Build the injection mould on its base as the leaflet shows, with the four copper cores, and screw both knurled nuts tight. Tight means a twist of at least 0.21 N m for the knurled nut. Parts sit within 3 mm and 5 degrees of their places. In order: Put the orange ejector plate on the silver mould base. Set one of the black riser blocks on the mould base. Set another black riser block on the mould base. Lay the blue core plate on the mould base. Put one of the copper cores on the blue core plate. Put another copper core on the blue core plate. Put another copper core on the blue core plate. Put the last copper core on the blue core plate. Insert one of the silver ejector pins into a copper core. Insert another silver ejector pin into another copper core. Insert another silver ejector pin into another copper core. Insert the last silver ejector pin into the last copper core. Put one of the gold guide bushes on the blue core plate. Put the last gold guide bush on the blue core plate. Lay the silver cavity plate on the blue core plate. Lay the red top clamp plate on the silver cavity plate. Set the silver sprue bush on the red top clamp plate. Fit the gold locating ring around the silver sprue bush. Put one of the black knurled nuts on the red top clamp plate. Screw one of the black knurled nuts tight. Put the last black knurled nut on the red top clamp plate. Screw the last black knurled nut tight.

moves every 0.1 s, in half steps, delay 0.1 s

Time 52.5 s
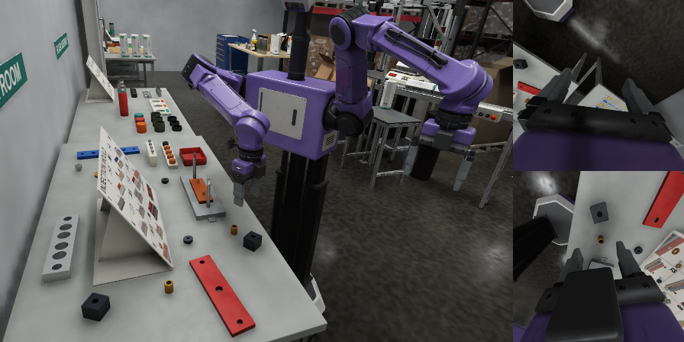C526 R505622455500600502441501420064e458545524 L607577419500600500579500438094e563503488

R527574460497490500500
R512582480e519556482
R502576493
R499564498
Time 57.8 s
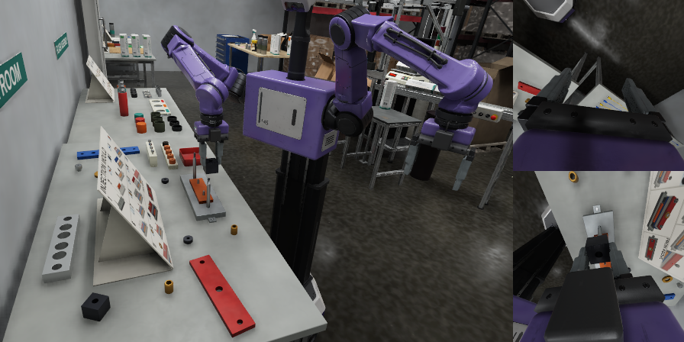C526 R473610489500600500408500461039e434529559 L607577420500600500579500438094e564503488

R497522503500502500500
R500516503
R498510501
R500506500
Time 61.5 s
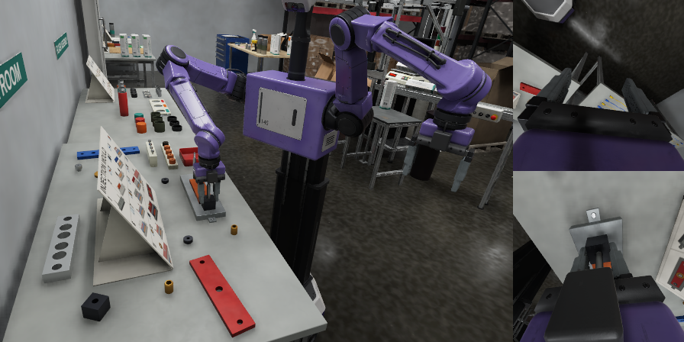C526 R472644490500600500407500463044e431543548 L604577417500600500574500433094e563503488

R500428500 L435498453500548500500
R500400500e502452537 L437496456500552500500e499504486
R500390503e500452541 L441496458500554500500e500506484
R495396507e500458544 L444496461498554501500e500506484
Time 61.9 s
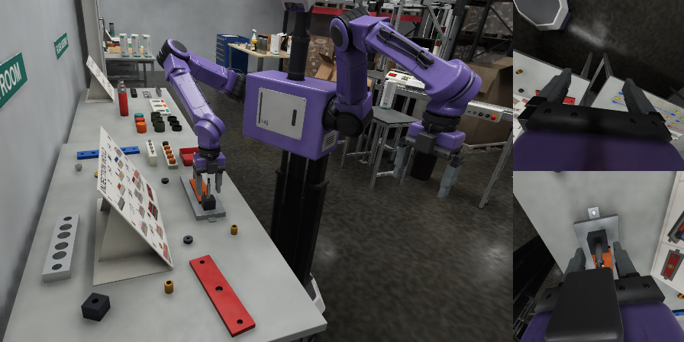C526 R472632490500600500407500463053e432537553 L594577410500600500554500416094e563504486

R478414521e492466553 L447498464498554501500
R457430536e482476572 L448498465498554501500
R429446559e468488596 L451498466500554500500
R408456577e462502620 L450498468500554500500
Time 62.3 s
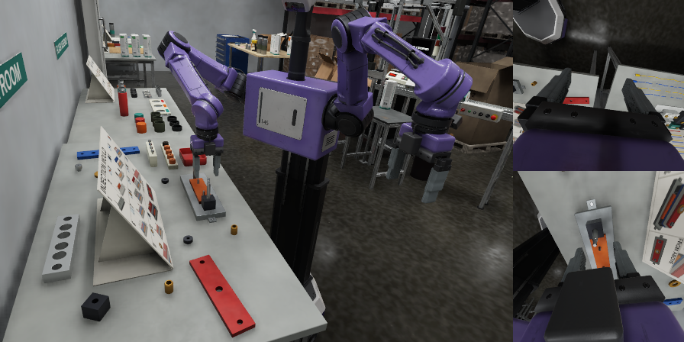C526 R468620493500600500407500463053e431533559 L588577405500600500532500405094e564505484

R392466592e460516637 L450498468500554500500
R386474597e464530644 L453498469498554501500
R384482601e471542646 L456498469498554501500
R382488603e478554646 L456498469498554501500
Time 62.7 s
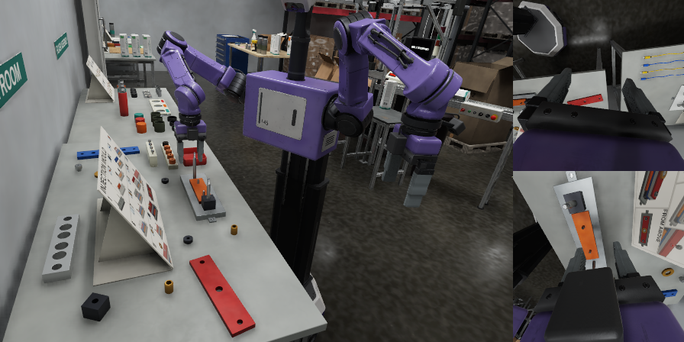C526 R450615508500600499407500463053e423536584 L579576399500600500500500400094e565506480

R382492603e487564641 L456498469500554500500
R381496601e496576636 L456498469500554500500
R380498602e505586628 L456498469500554500500
R380500602e512598615 L455498467500554500500
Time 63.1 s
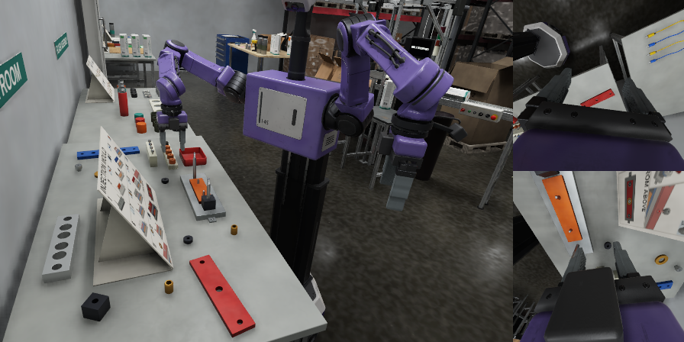C526 R434613521500600499407500463053e422543601 L573576395500600500475500403094e566507478

R381500601 L455498467498554501500
R381502601 L455498467498554501500
R381504601 L454498466498552501500
R384506601 L454498466500552500500
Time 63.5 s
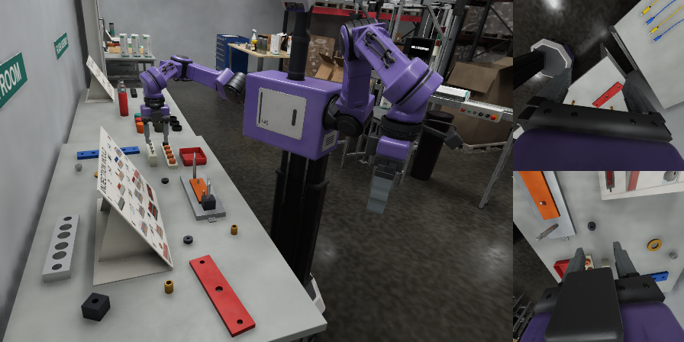C526 R416613536501600499407500463053e424559619 L567576390500600500449500414094e567509474

R393506594 L451498466500552500500
R407506582 L448500462500554500500
R426504564 L447498461498554501500
R446504547 L443498459498554501500
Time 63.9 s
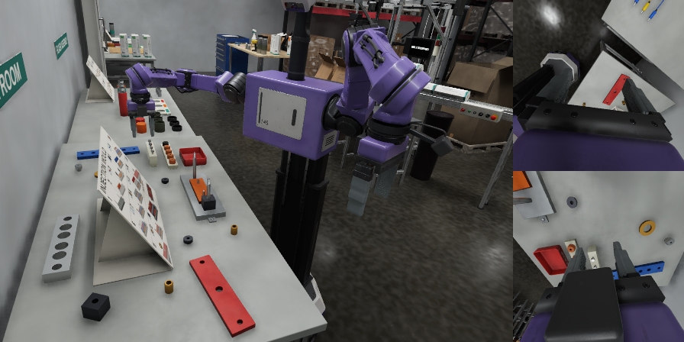C526 R400613549501600499407500462053e428573627 L559575385501600501427501432094e567512468

R461502532 L440498456498552501500
R472502523 L437498456498550501500
R482502515 L444498458500542500500
L454500466500532500500
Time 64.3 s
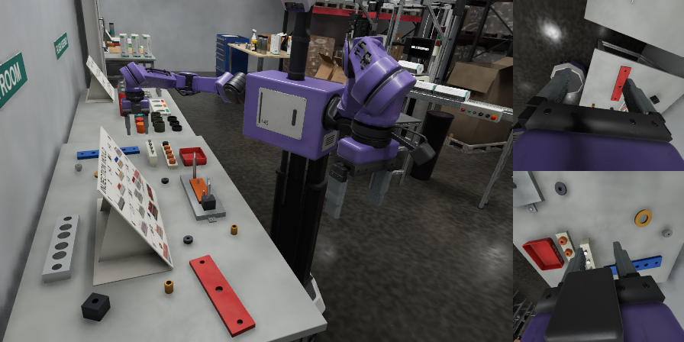C526 R394614555500600500407500463053e430577629 L549575378500600500410500457094e566520460

L464500472500522500500
L473500480498516501500
L484498487
hold
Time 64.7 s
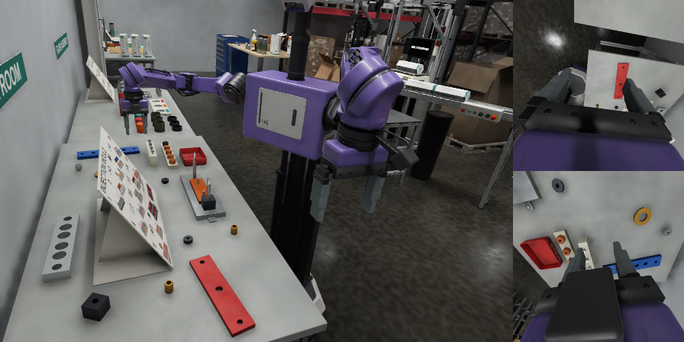C526 R393614555500600500407500463053e430577629 L544575374500600500406500467094e565526455

L496500498
hold
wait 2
B500500499
B503500492
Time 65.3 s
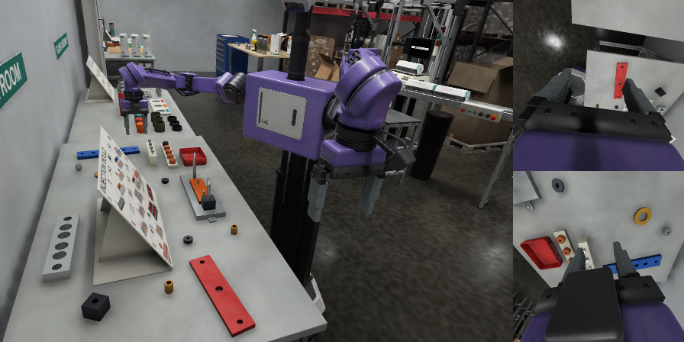C526 R393614555500600500407500463053e430577629 L543575374500600500405500468094e565526455

B509500479
L497500500 B517499463
R494502499 B523499449
R493504501 L489502499 B528498438
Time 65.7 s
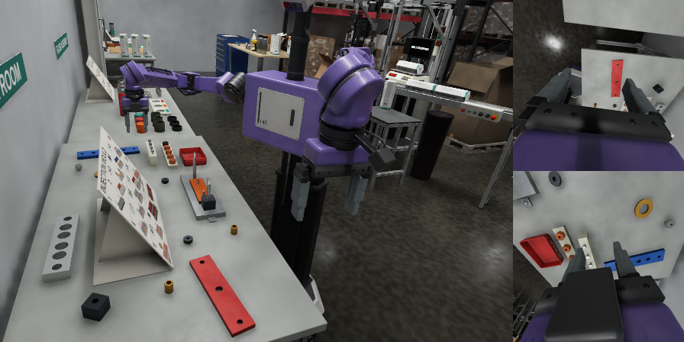C526 R391613563500600500405500469053e433577635 L528575371500600500403499474094e551526449

R497502503 L492500499 B532498430
R501500504500502500500 B534498424
L498498501 B535498424
L498500501 B534498424
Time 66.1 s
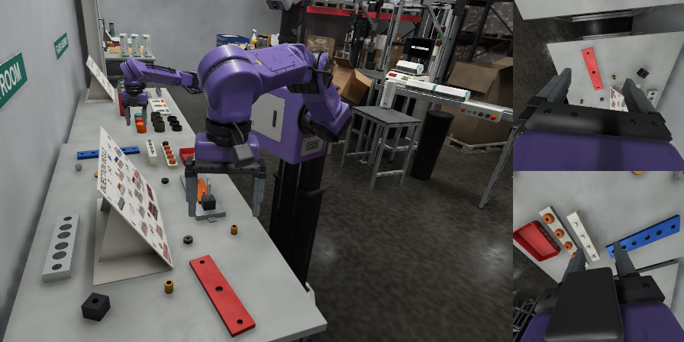C526 R385614585500600500401500489053e441578647 L480575369500600500400500494094e518527441

B532498429
B528498438
R501500502 L504498502 B523499450
R503498500 B516499464
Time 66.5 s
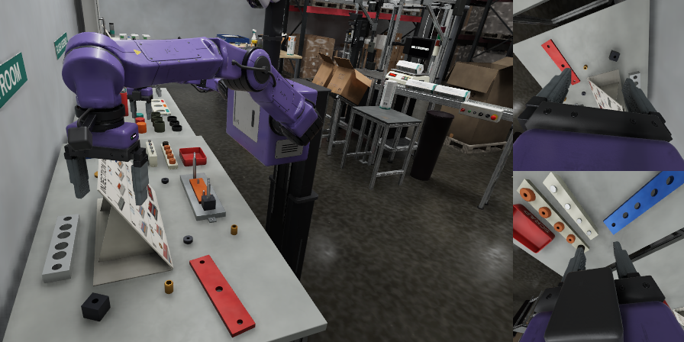C526 R383614607500600500400500509053e451578656 L435575377500600500401500513094e489527440

L509498498 B509499479
R505496496
R502496496500498500500 L509498495
R502498496
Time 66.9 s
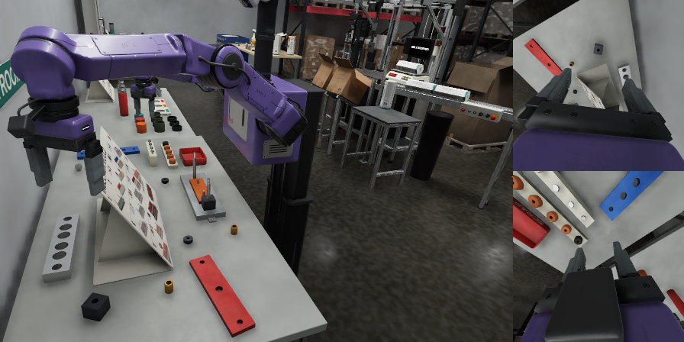C526 R384614613500600500401500514053e453578658 L424575381500600500402500519094e483527440

hold
hold
L498500501
hold
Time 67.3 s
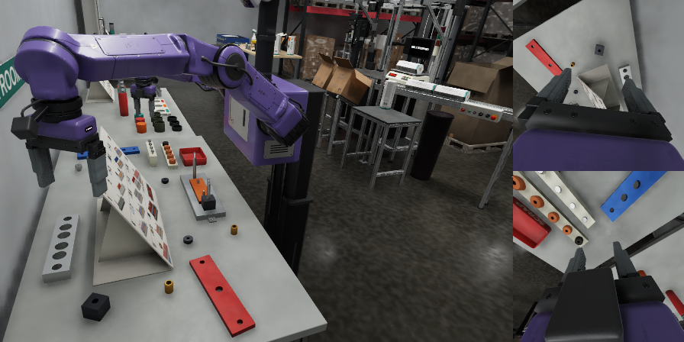C526 R384614612500600500401500513053e452577658 L425575380500600500402500519094e483526440

hold
hold
hold
hold
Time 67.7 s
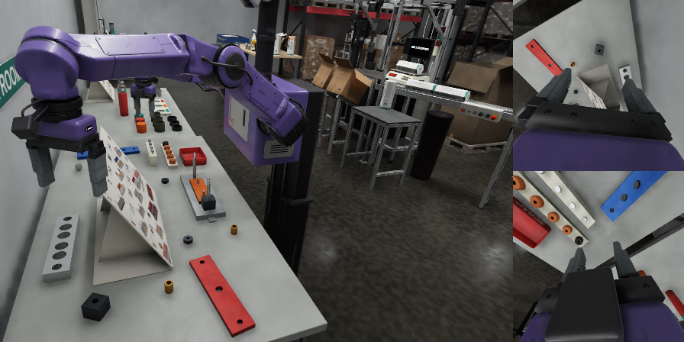C526 R384614612500600500401500513053e452577658 L425575380500600500402500519094e483526440

L500518500500500500464 B500500500
L500542500
L500578503
L498610504
L498634504
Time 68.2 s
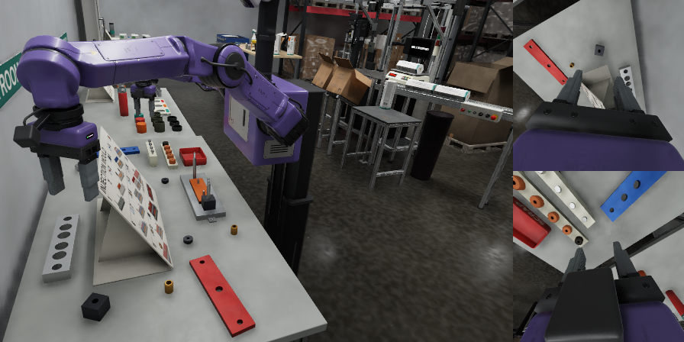C526 R384614612500600500401500513053e452577658 L424582380500600500402500519058e483526441

L497648505
L498654504e472534500
L498656504e466544497
L498658504e465554492
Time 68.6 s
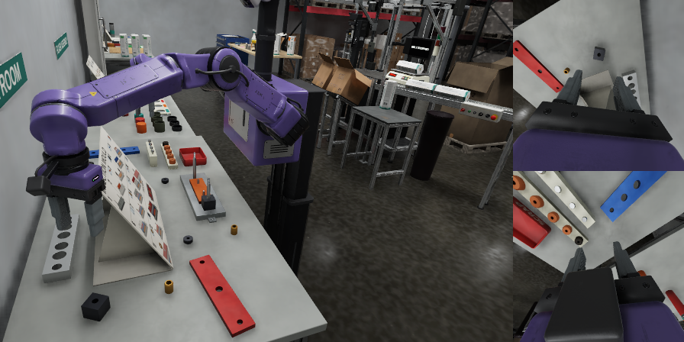C526 R384614612500600500401500513053e452577658 L424601381500600500402500519058e480529441

L498656504e467560486
L498644504e470562483
L500628503e474560485
L501598502500502500500e483550488
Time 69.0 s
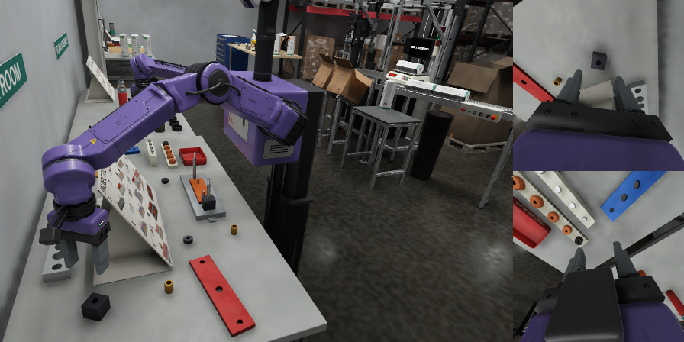C526 R384614612500600500401500513053e452577658 L423624382500600500402500519058e475538439

L500572500e489538493
L500546500
L500530500
L500520500
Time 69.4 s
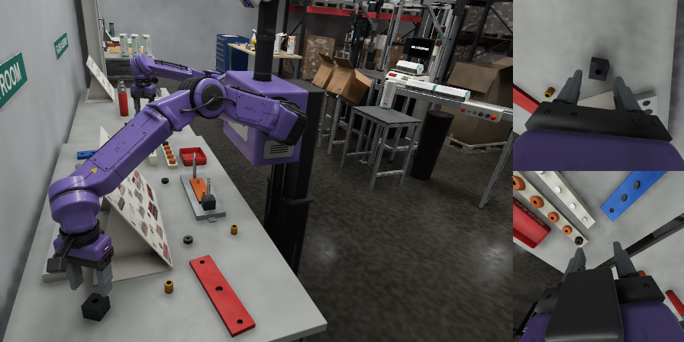C526 R384614612500600500401500513053e452577658 L424638382501600500402501519058e473545437

L500514500
hold
hold
hold
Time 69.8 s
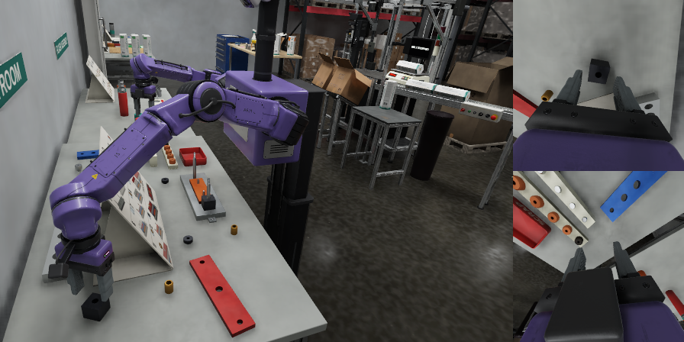C526 R384614612500600500401500513053e452577658 L424641382500600500402500519058e473546437

hold
L499492506514500499500
L502486512527500495500
L503486513535500495500
L503492510532500494500
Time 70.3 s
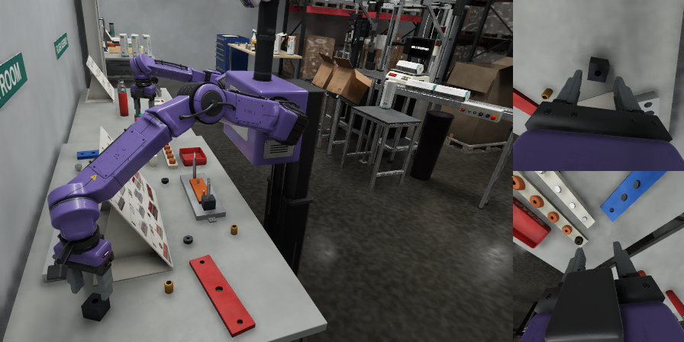C526 R384614612500600500401500513053e452577658 L423639383502600507402500519058e474549434

L504500505
L503506503512500498500
L501510504
L501510502
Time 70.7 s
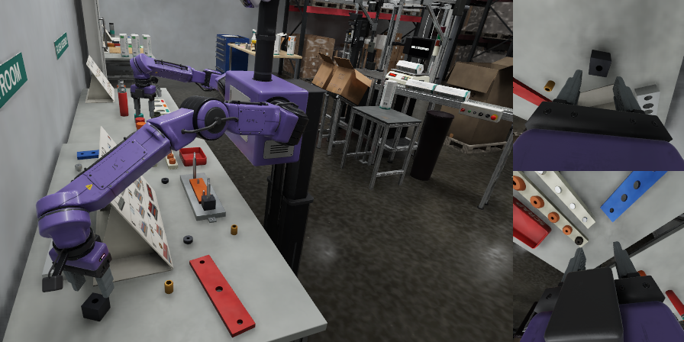C526 R384614612500600500401500513053e452577658 L424639384503598518402500520058e475554431

hold
hold
hold
hold
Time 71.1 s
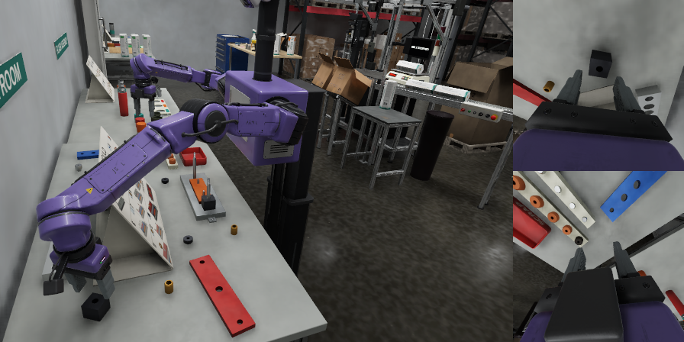C526 R384614612500600500401500513053e452577658 L424641384504598519402500520058e475555430

hold
L500512500
L500524500502500499500
L501534502
L501536502
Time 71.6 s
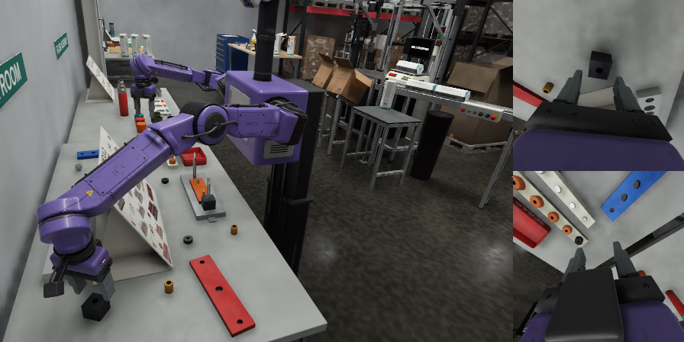C526 R384614612500600500401500513053e452577658 L424643384504598520402500520058e475558430

L500530500
L500522500
L500516500
L500512500
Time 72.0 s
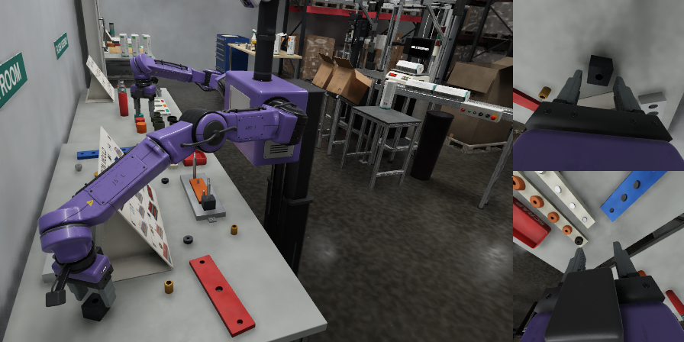C526 R384614612500600500401500513053e452577658 L424647384504598520402500520058e475560429

hold
hold
hold
hold
L500500500500500500460
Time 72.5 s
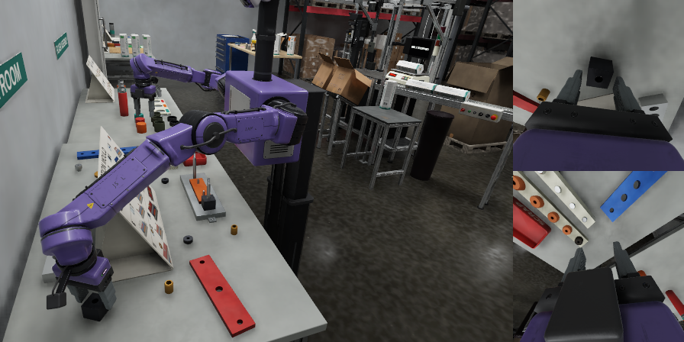C526 R384614612500600500401500513053e452577658 L424648384504598520402500520058e475562429

L500500500500500500460
L500500500500500500460
L500500500500500500490
L500500500500500500490
L500500500500500500490
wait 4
L500482500
L500458500
